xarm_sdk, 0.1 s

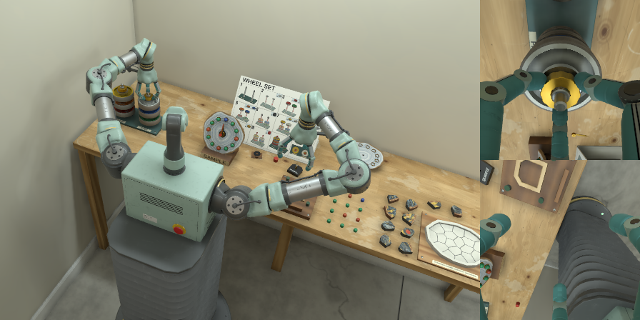R 353 -332 311, 0 1 -100, -99 17 0, 110, tips 0 -63 147, 54 31 147, -54 31 147. L 588 413 169, 0 1 -100, 86 51 0, 34, tips 0 25 146, 21 -12 146, -22 -13 146. Base. Camera -842 -439 1409, 69 19 -70, 35 -93 10
right.set_servo_cartesian([352.8, -332.0, 311.4, 179.9, 0.3, -99.8])
right.set_gripper_position(656)
right.move_thumb(0.0, -63.1, 146.8)
right.move_index(54.4, 31.4, 146.7)
right.move_middle(-54.3, 31.1, 146.7)
left.set_servo_cartesian([587.9, 412.6, 168.7, 179.9, -0.3, 120.9])
left.set_gripper_position(204)
left.move_thumb(0.0, 25.1, 145.7)
left.move_index(21.1, -11.9, 145.8)
left.move_middle(-22.3, -12.9, 145.9)
base.move(0.0, 0.0, 0.0)

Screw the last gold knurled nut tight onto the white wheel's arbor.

right.set_servo_cartesian([352.5, -332.4, 311.4, 179.9, 0.4, -99.8])
right.set_gripper_position(658)
right.move_thumb(0.0, -64.1, 146.8)
right.move_index(55.1, 31.8, 146.6)
right.move_middle(-54.6, 31.8, 146.6)
left.set_servo_cartesian([587.8, 411.5, 169.2, 180.0, -0.3, 83.9])
left.set_gripper_position(114)
left.move_thumb(0.0, 6.2, 137.7)
left.move_index(-2.0, 1.0, 132.8)
left.move_middle(1.5, 0.1, 132.9)
base.move(0.1, 0.0, 0.0)
